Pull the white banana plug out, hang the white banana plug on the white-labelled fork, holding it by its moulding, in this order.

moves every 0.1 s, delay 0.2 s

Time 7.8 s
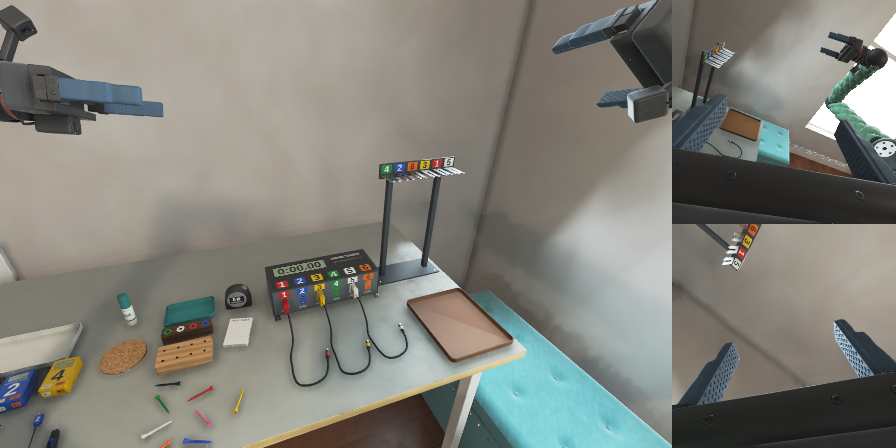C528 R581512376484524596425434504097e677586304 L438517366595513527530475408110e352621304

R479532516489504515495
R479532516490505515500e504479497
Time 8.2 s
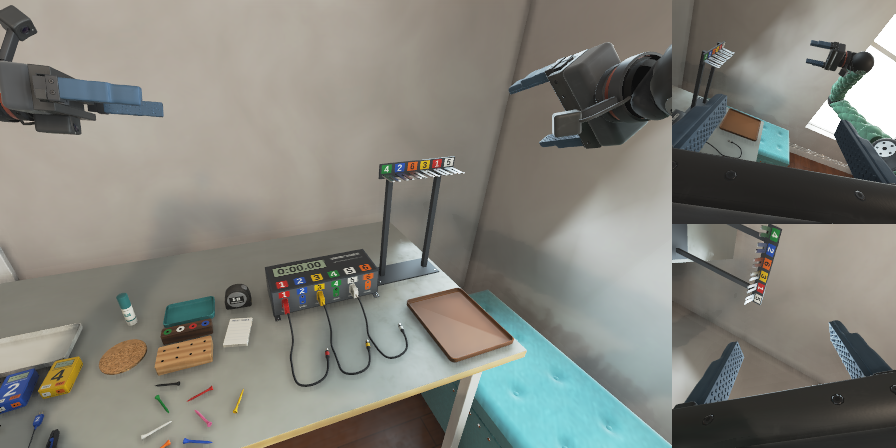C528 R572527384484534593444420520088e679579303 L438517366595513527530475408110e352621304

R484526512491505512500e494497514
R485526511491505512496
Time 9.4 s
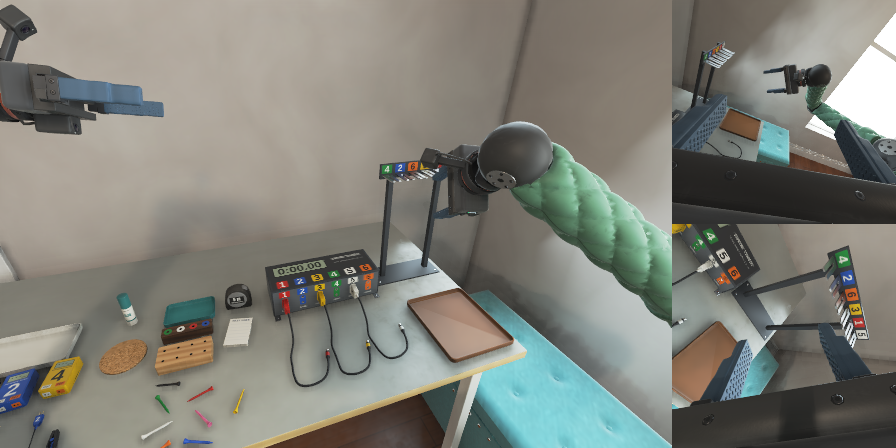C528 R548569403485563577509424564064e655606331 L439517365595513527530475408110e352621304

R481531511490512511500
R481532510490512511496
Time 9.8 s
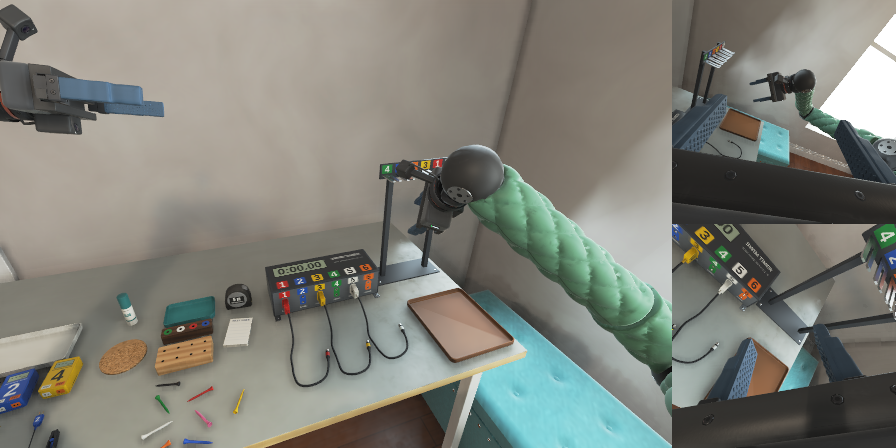C528 R540584408486571569534438571055e644618336 L439517365595513527530475408110e352621304

R482530509490512510500
R482531509490513510496e474522507
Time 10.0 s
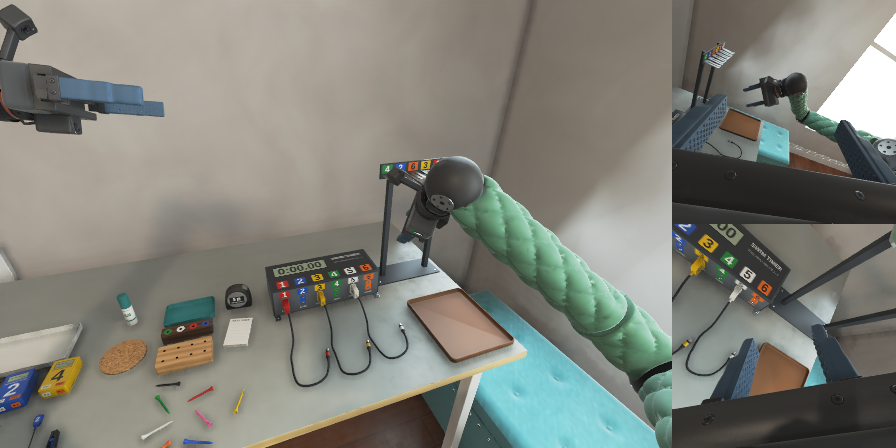C528 R536593411487575564548448571051e638624338 L439517365595513527530475408110e352621304

R482532509491514509500e476520506
R482532508491514508496e475520505
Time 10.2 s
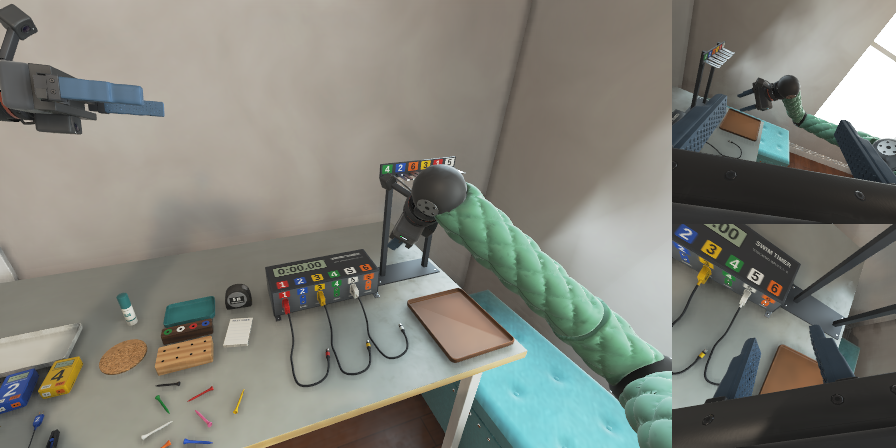C528 R533598413487578561556455570047e633629339 L439517365595513527530475408110e352621304

R481532508491514508500e481511506
R482531508491514508496e485508506
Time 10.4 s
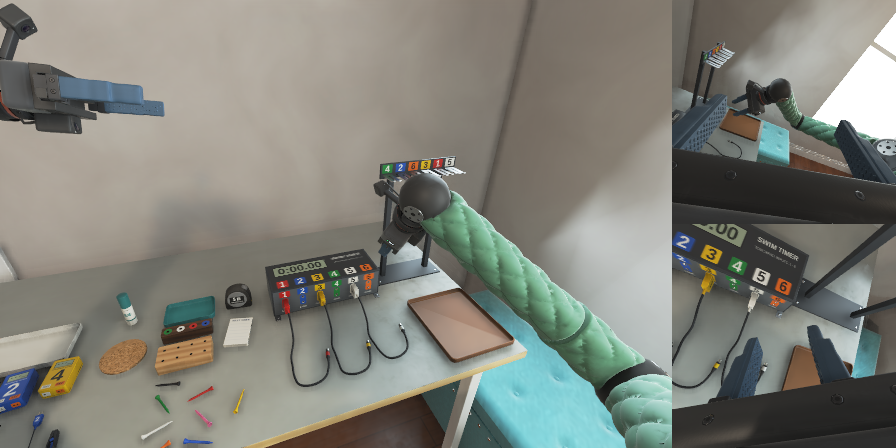C528 R529606415488582556566464566043e628633340 L439517365595513527530475408110e352620304

R483531508491514508500e479516504
R483532508491514508497
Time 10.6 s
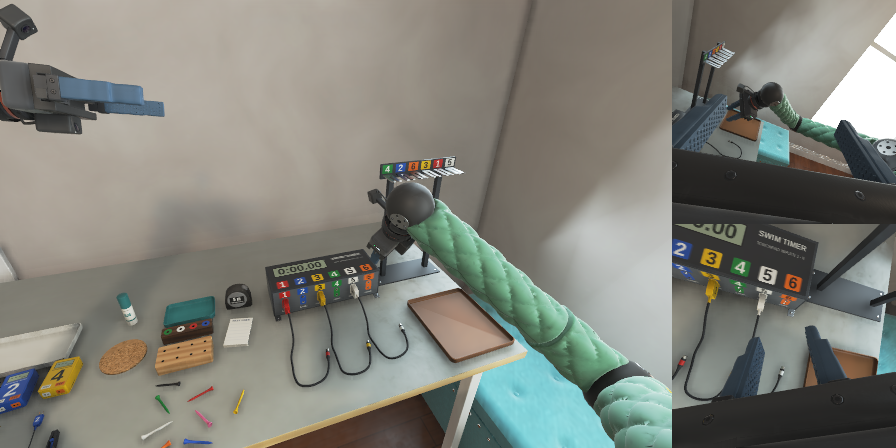C528 R525613417489585552575473561039e625634341 L439517365595513527530475408110e353621304

R483533508491514508500
R485534509491515508500
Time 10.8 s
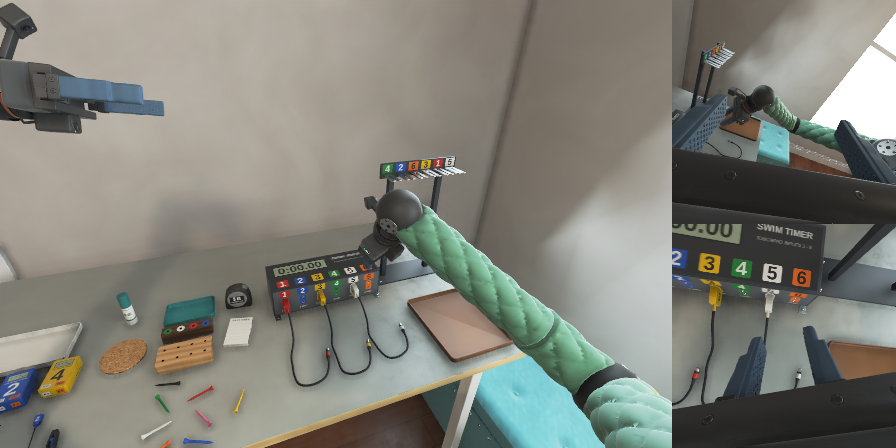C528 R521620419489587547582481554036e620639341 L439517365595513527530475408110e353620304

R489534510492514506500
R492533510492512505500
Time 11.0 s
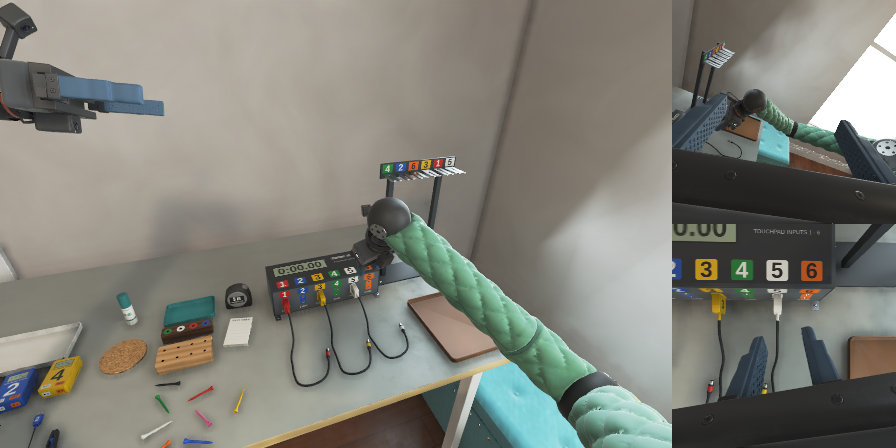C528 R518628422488590542589490545036e615644340 L439517365595513527530475408110e353620304

R495527508494509504500
R498518505497507502500
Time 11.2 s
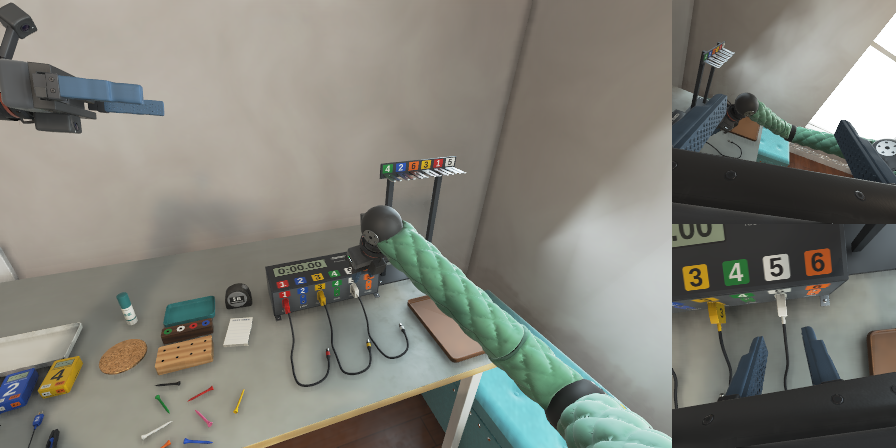C528 R516636424489592537593497537036e610648339 L439517365595513527530475408110e353620304

R499509502499504501500
hold
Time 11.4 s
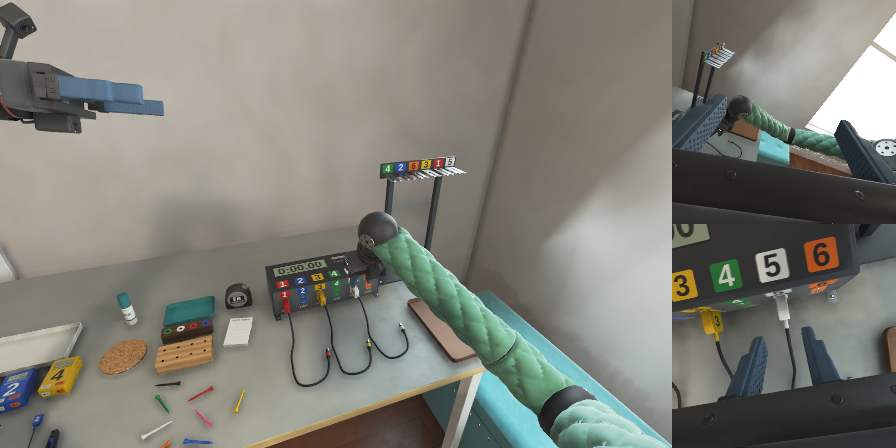C528 R516641425489593535595499532036e609650338 L439517365595513527530475408110e353620304

hold
R500498499500500500500
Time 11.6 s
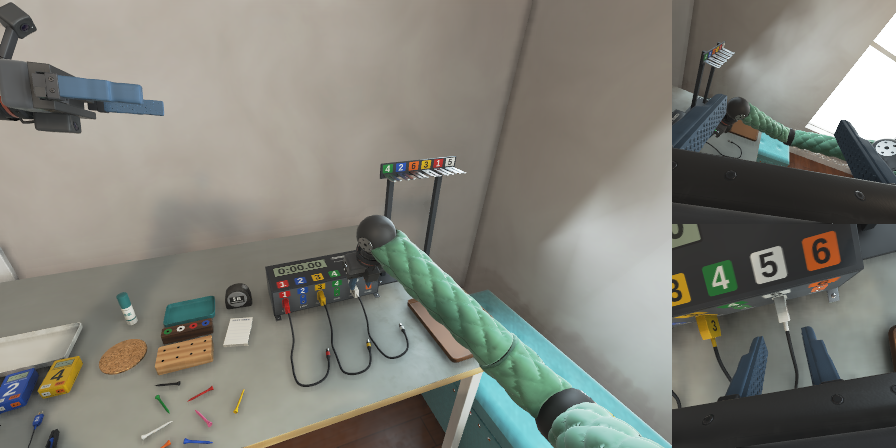C528 R516642426489593535595500531036e608651338 L439517365595513527530475408110e353620304

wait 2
R500497499
R501496499
hold
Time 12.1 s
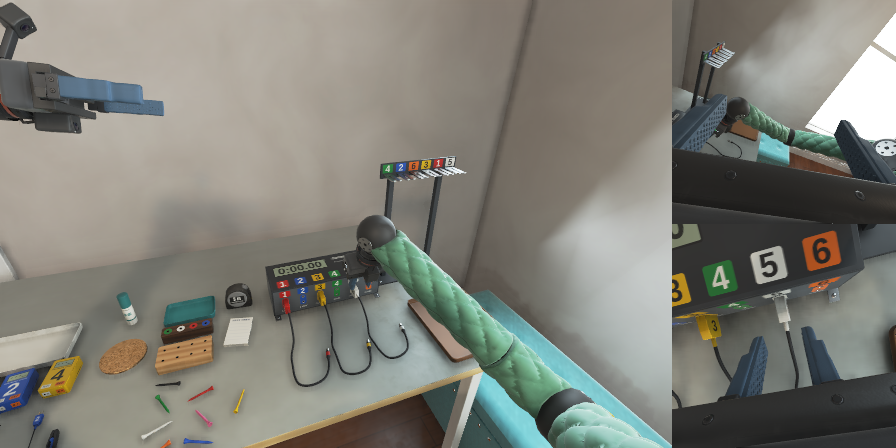C528 R516642426489593535595500531036e608651338 L439517365595513527530475408110e353620304

hold
hold
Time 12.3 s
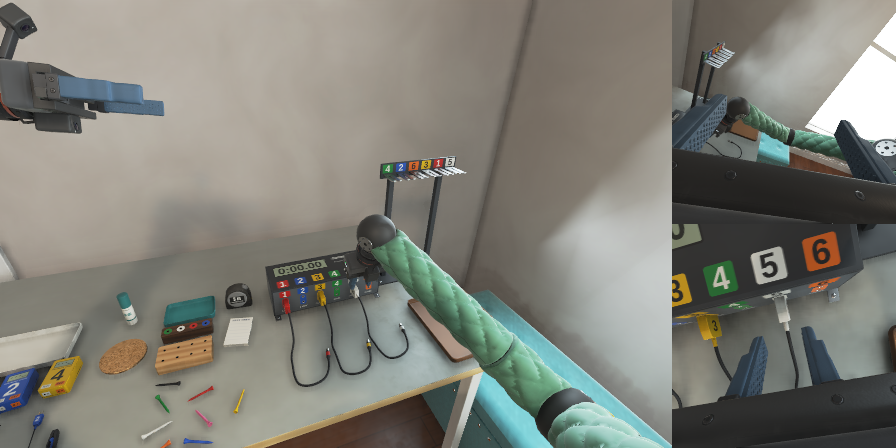C528 R516641426489593535595500531036e608651338 L439517365595513527530475408110e353620304

R498504503
R497510508500499500500
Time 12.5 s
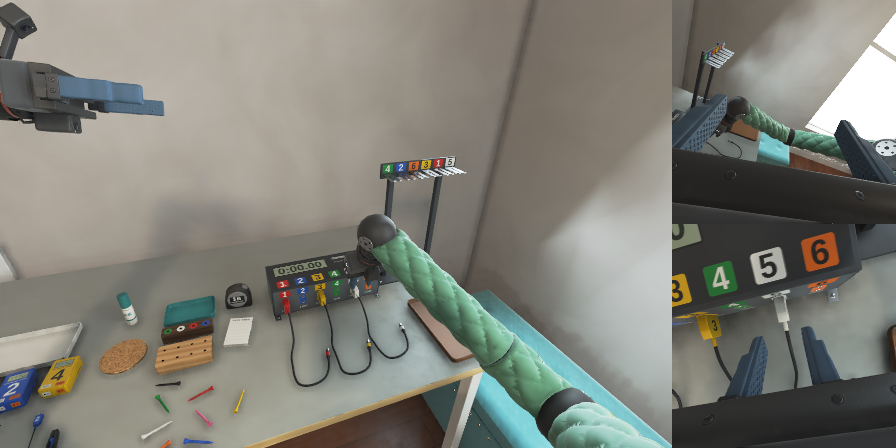C528 R516641426489593535595500531036e608651338 L439517365595513527530475408110e353620304

R496515512
R496519514
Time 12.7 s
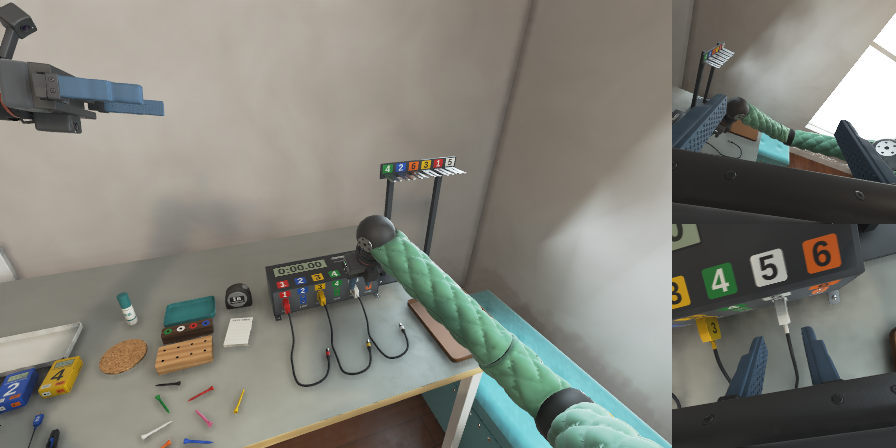C528 R515643428489593535595500532036e608651338 L439517365595513527530475408110e353620304

R496519512
R497516508
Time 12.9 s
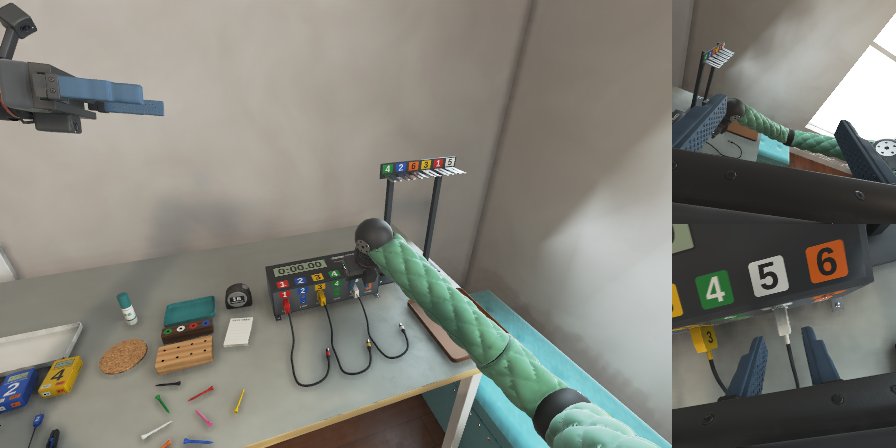C528 R514648431489593535595500532036e606652338 L439517365595513527530475408110e353620304

R498513505
R499510504
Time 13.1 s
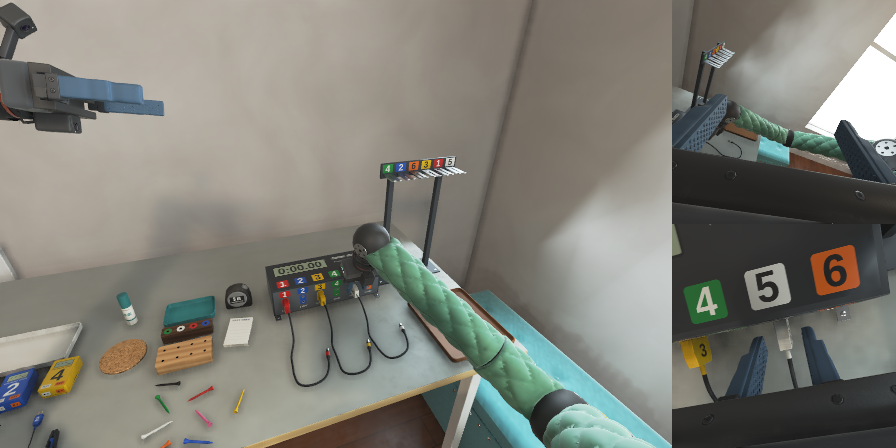C528 R513652433489593534595500532036e606652337 L439517365595513527530475408110e353620304

R500506502
hold
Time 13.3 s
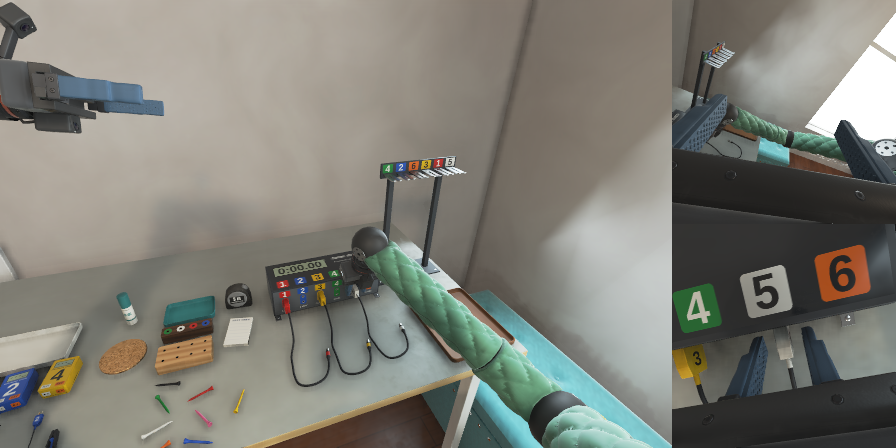C528 R513655434489593535595500532036e605653337 L439517365595513527530475408110e353620304

hold
R500498499500499500464
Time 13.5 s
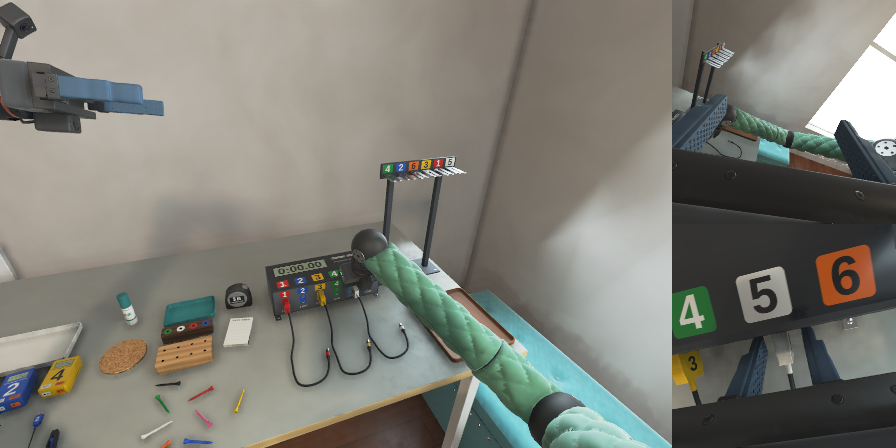C528 R513655434489593535595500532036e605653337 L439517365595513527530475408110e353620304

hold
R500498499
hold
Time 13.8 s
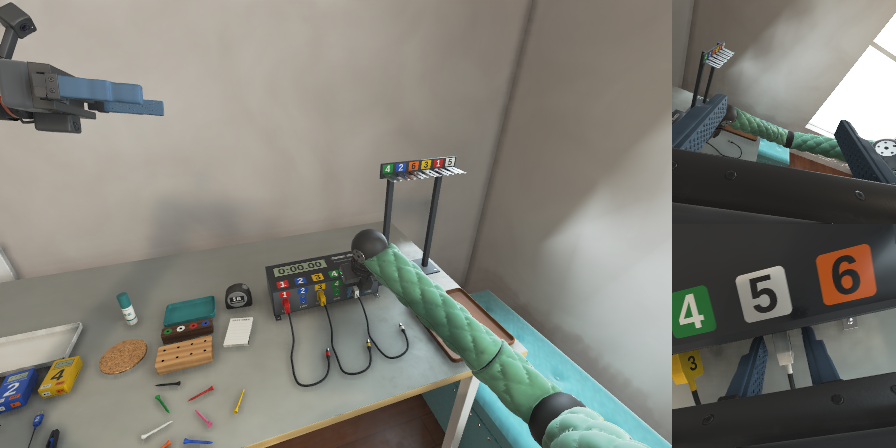C528 R513655434488593535595500532030e605653337 L439517365595513527530475408110e353620304

hold
hold
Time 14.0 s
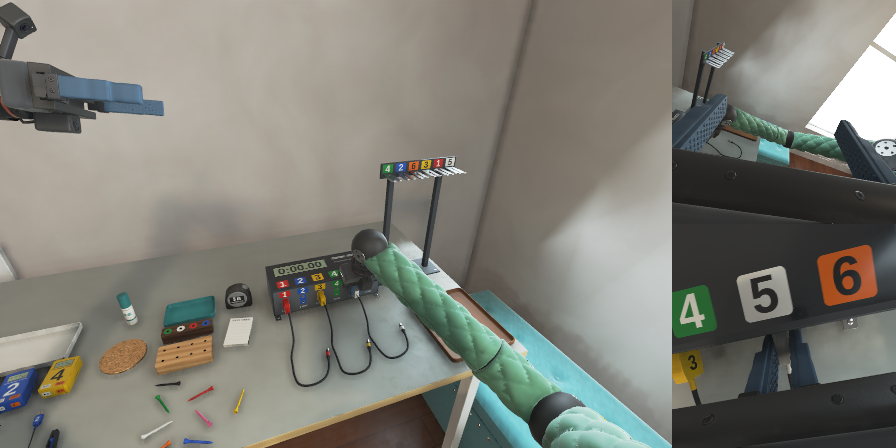C528 R513655434488593535595500533012e605653337 L439517365595513527530475408110e353620304

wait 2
R502498493
R504498488
R505498483
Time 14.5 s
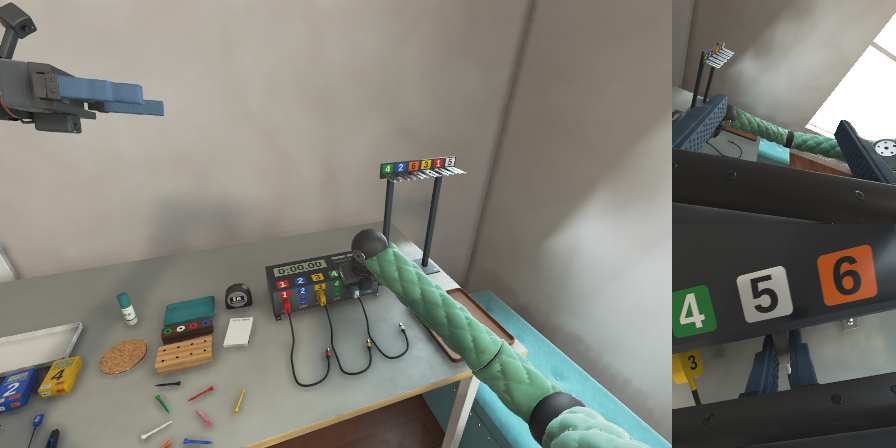C528 R513655434488593535595500532012e606653336 L439517365595513527530475408110e353620304

R506498481499500500500
R505498483 L500498498
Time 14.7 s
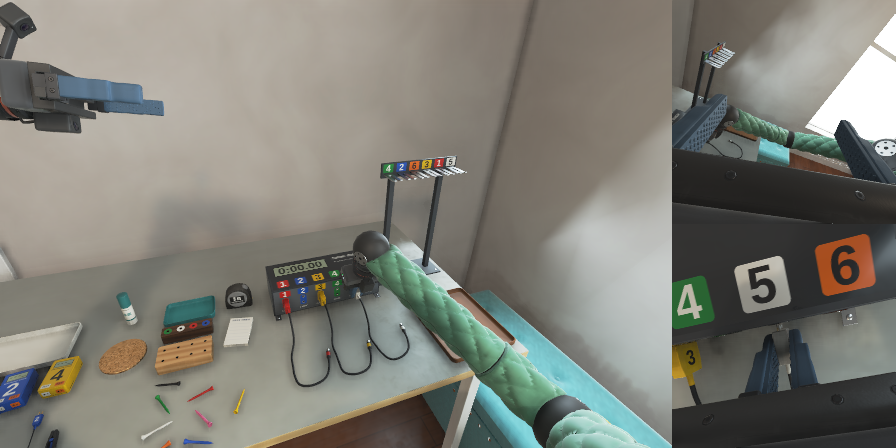C528 R514655431488593535595500532012e608654334 L439517365595513527530475408110e353620303

R505498485
R507495483502500501500
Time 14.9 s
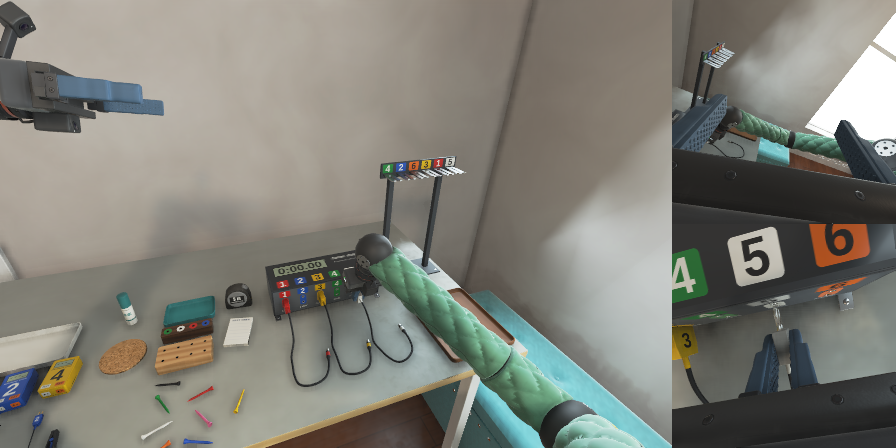C528 R515655427488593535595500532012e609655333 L439516365595513527530475408110e353620304

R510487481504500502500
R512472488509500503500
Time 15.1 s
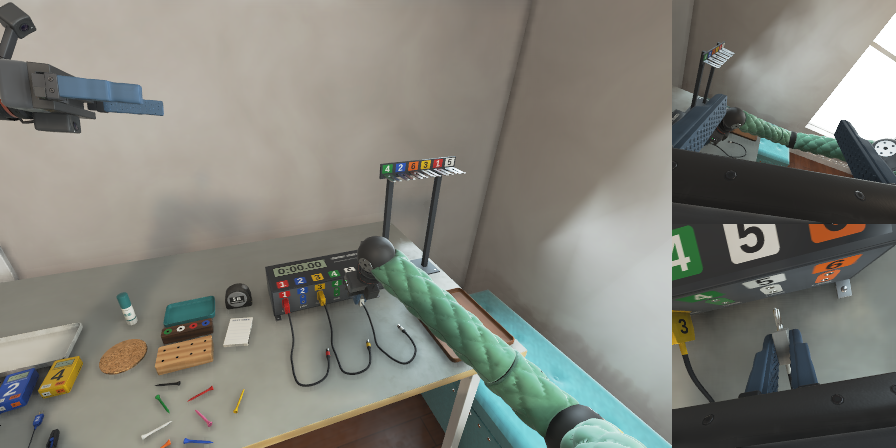C528 R517654424487592536595500532012e612655331 L439517365595513527530475408110e353620304

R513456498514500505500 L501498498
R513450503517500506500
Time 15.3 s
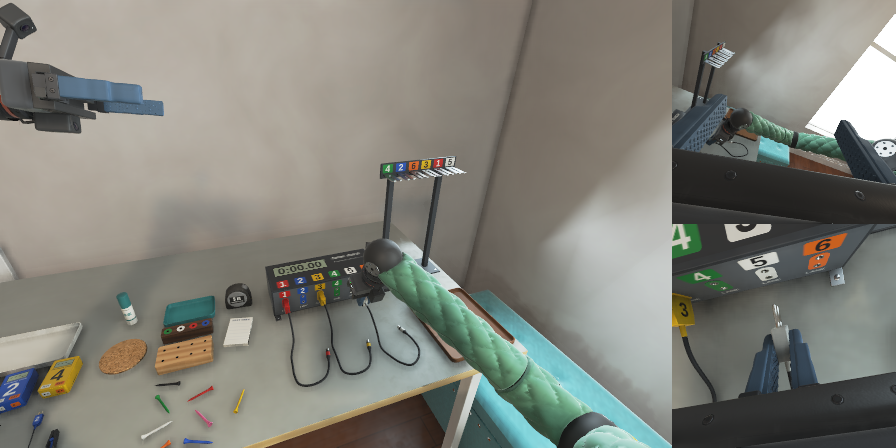C528 R520649421486590542595500532012e617655328 L439517365595513527530475408110e353620304

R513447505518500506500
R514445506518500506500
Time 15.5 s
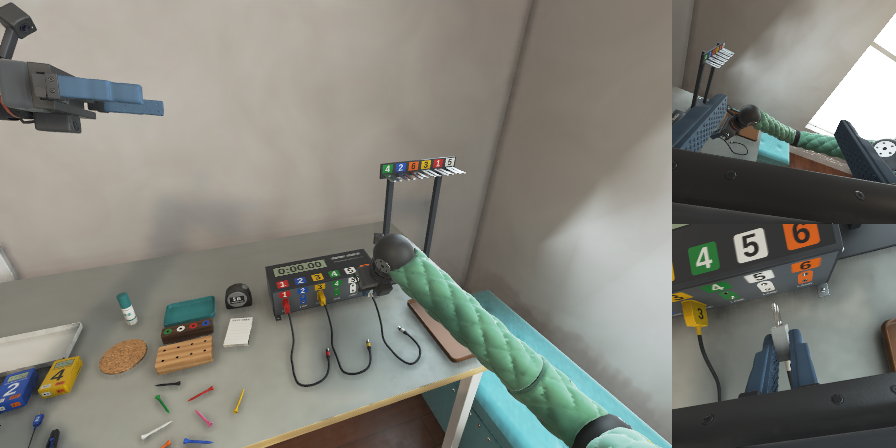C528 R523636422481581555595500532012e621653327 L439517365595513527530475408110e353620304

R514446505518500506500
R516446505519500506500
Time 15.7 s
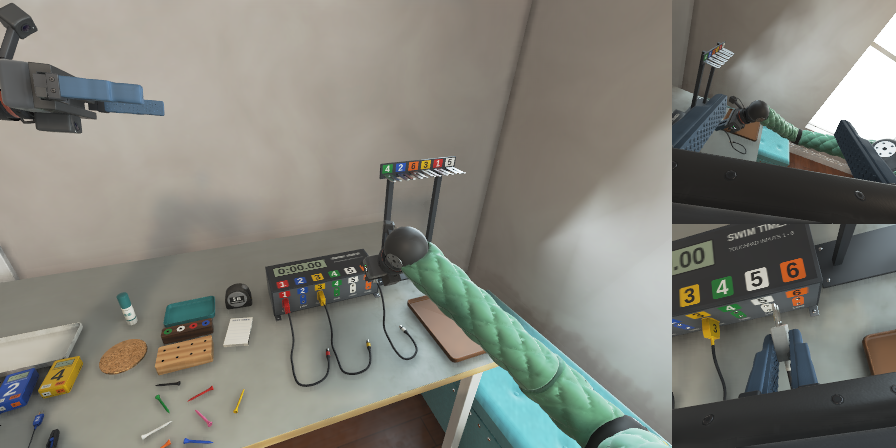C528 R525627423478575563595500532012e625651326 L439517365595513527530475408110e353620304

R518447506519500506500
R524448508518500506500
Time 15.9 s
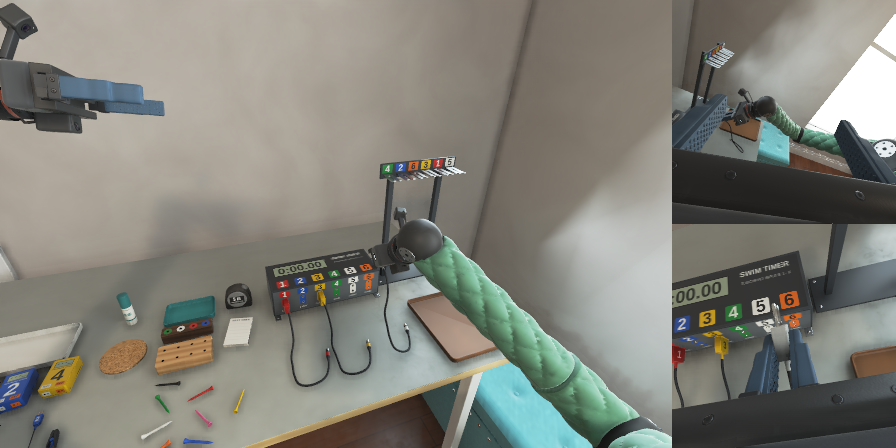C528 R529615425475564573595500532012e628649324 L439517365595513527530475408110e353620304

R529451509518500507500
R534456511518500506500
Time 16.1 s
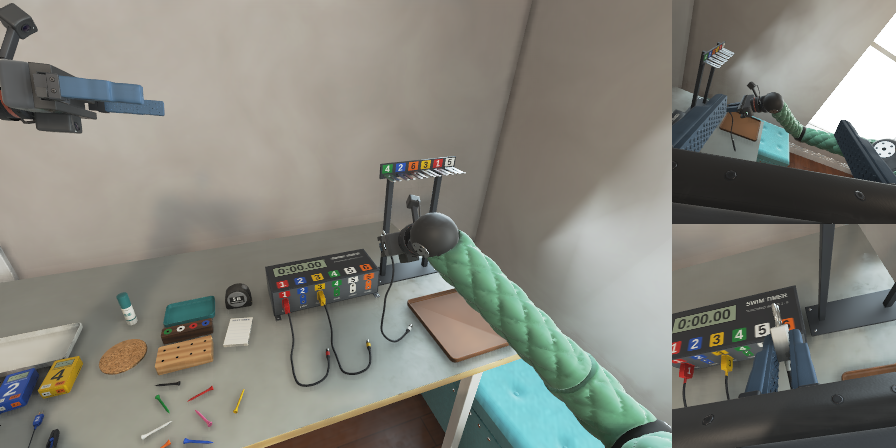C528 R534604426472553580595500532012e632648322 L439517365595513527530475408110e353620304

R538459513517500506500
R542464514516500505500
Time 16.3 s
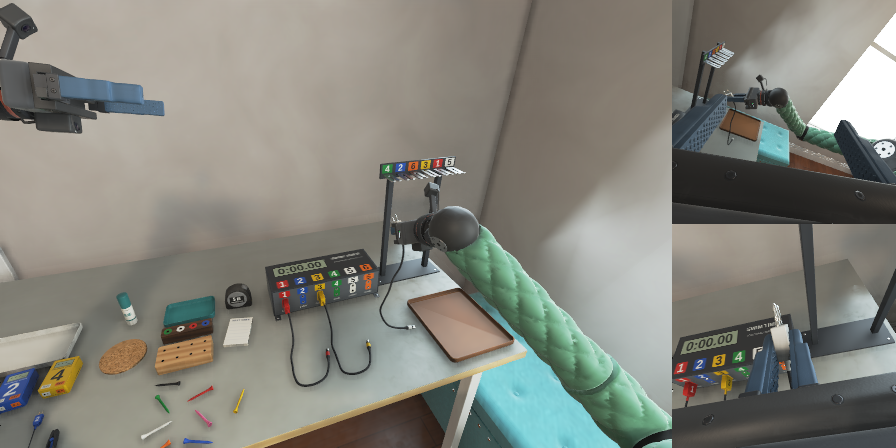C528 R543593430470537588595500533012e637646318 L439517365595513527530475408110e352620304

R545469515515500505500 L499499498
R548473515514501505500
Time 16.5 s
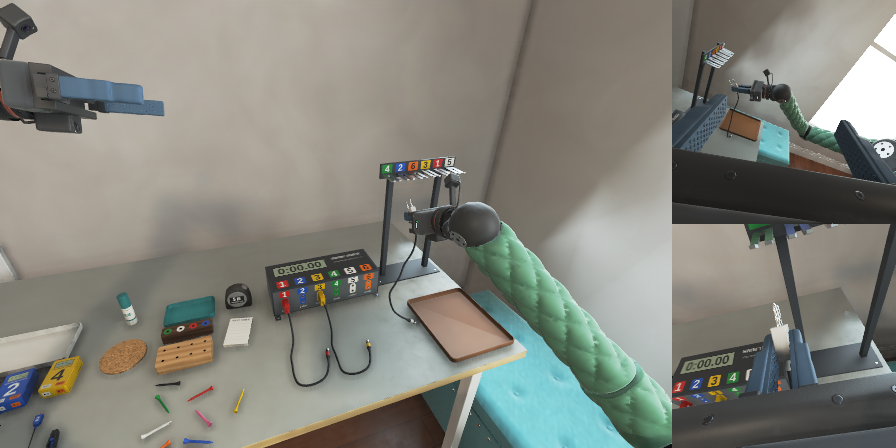C528 R550587432468529591594500533012e642645313 L439517366595513527530475408110e352620304

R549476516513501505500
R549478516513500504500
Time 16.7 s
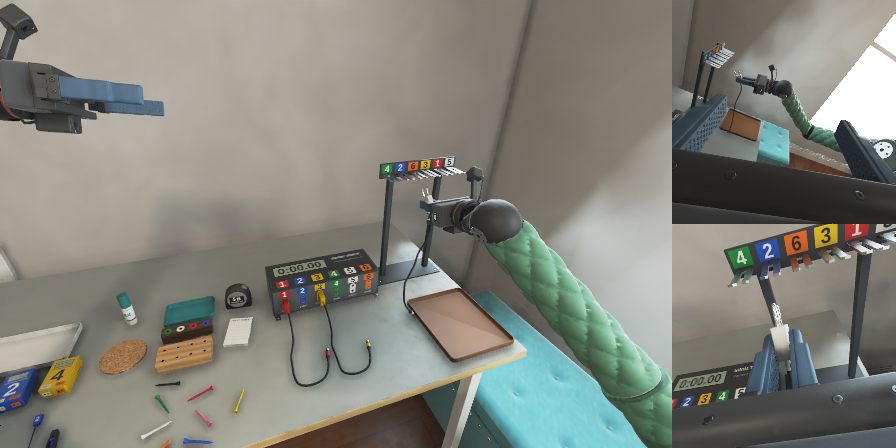C528 R560581436468518593595500533012e646645308 L439517365595513527530475408110e352620304

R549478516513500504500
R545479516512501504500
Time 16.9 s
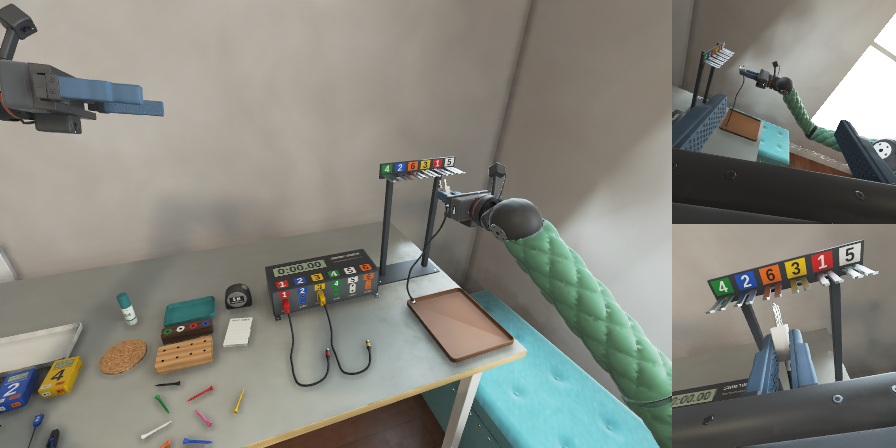C528 R571577440467508594594500533012e650643304 L439517365595513527530475408110e352621304

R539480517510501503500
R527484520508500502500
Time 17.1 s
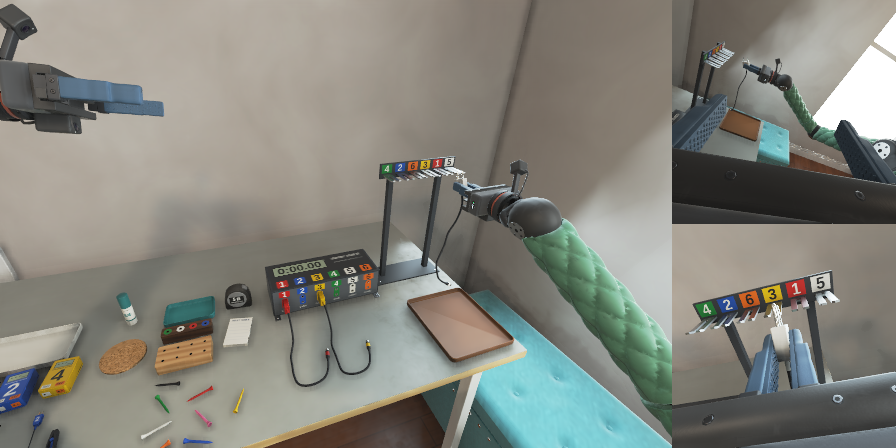C528 R581572443467498595595500533012e652642301 L439517365595513527530475408110e352621304

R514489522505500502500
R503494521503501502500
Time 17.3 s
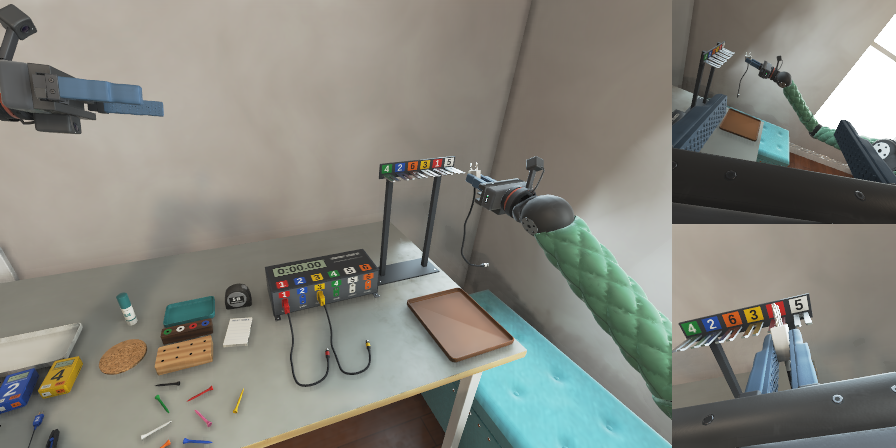C528 R589569450467491594594499533012e654640301 L439517366595513527530475408110e352621304

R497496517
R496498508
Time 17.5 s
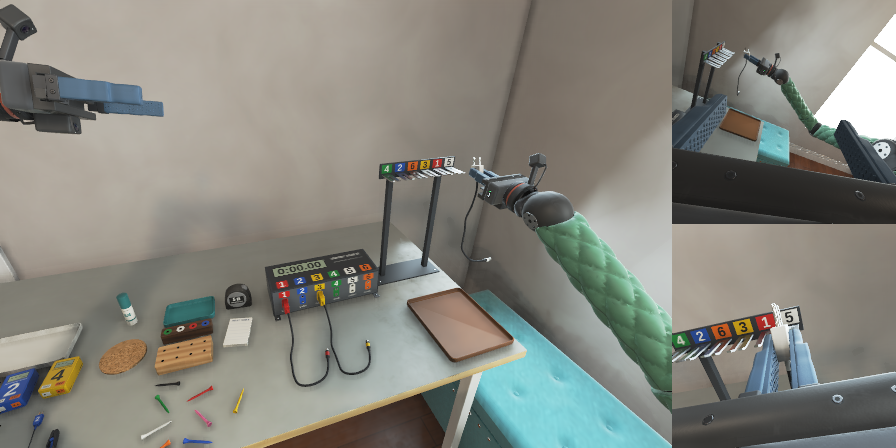C528 R589568453468489594595500532012e653639304 L439517366595513527530475408110e352621304

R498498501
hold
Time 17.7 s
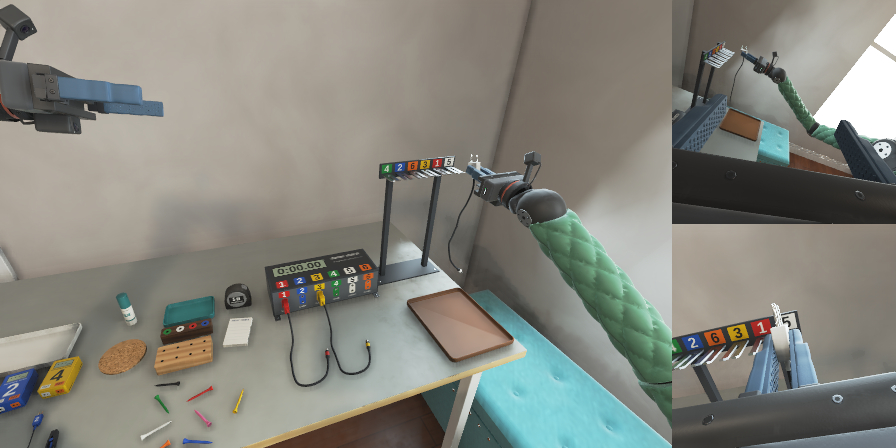C528 R589568456468489594595500532012e652640306 L439517365595513527530475408110e352621304

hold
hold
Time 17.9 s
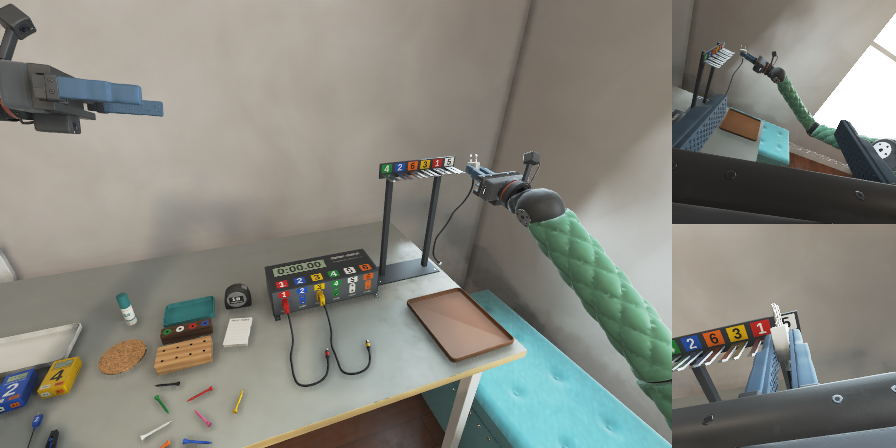C528 R588568456468489594595500532012e651640306 L439517365595513527530475408110e352620304

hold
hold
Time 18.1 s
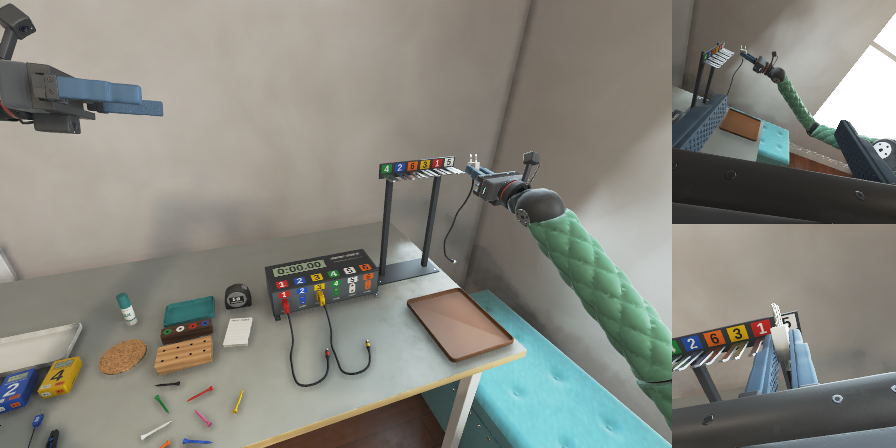C528 R588568456468489594595500532012e651640306 L439517365595513527530475408110e352621304

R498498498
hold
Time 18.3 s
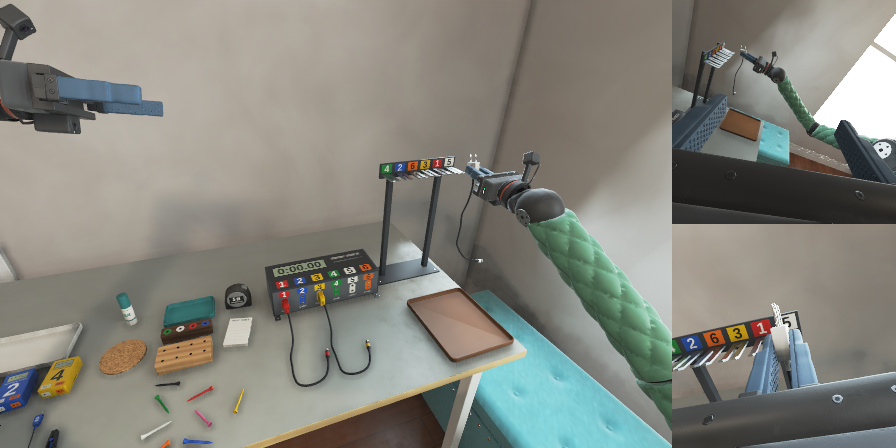C528 R588568456468489594595500532012e651640306 L439517365595513527530475408110e352621304

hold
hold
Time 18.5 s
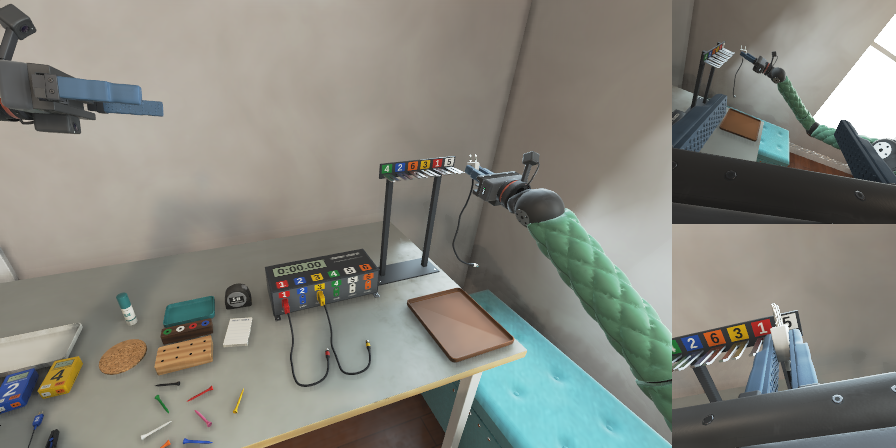C528 R588568456468489594595500532012e651640306 L439517365595513527530475408110e352621304

hold
hold
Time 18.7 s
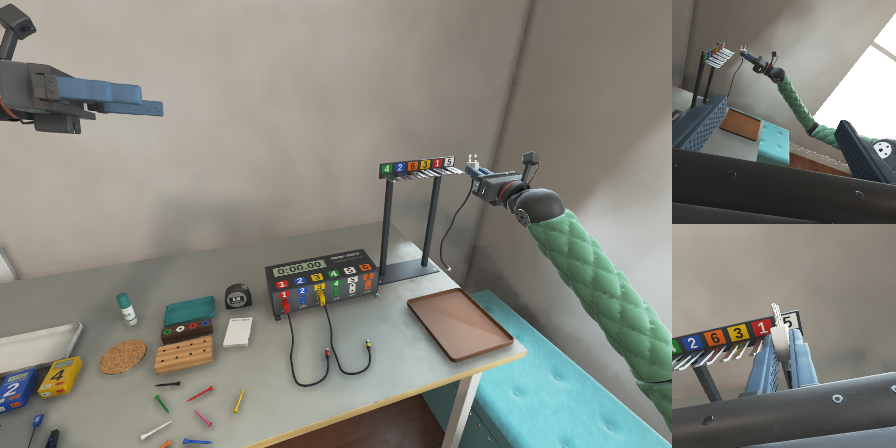C528 R588568456468489594595500532012e651640306 L439517365595513527530475408110e352621304

hold
R499498499500500499500
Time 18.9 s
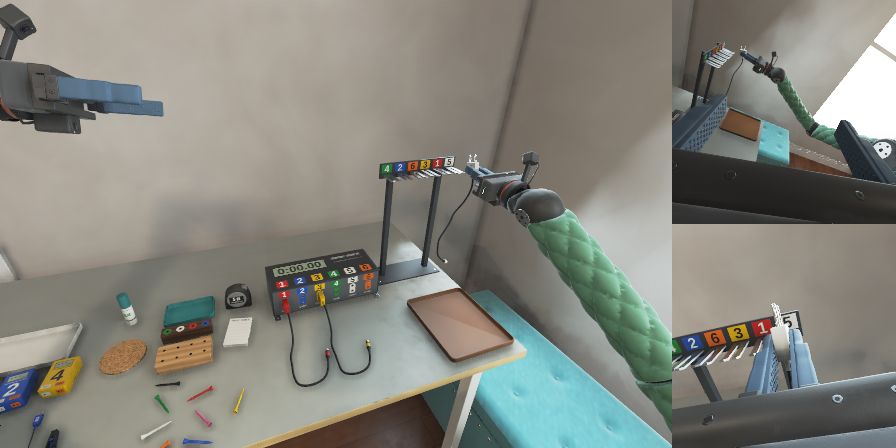C528 R588568456468489594595500532012e651640306 L439517365595513527530475408110e352621304

R498498503498500499500
R497499509495500498500
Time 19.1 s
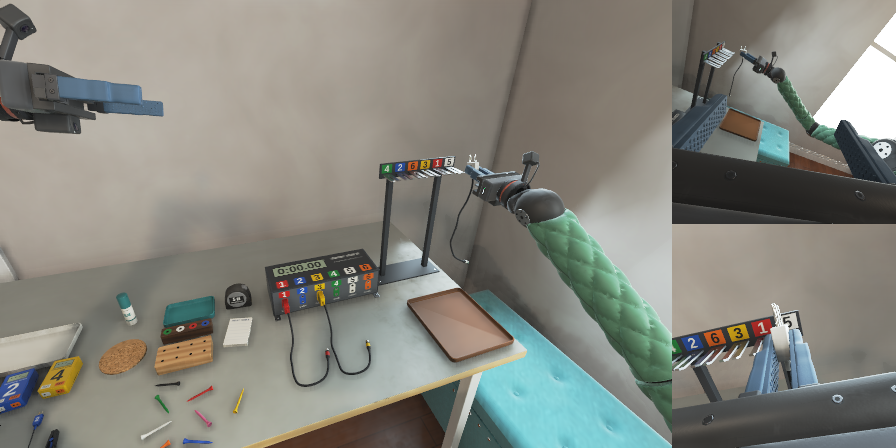C528 R588568456468490594595500532012e651640307 L439517365595513527530475408110e352621304

R495499513494500498500
R494500515493500498500
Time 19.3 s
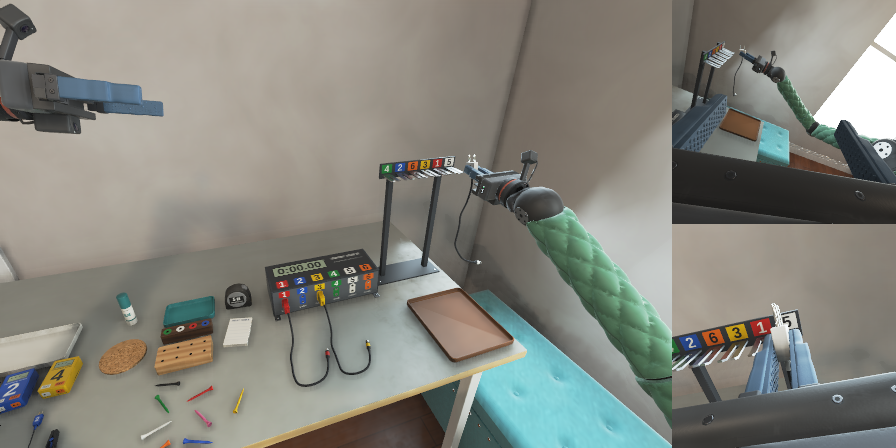C528 R587568458468493595595500532012e652637309 L439517365595513527530475408110e352621304

R494499515495500498500
R495498513
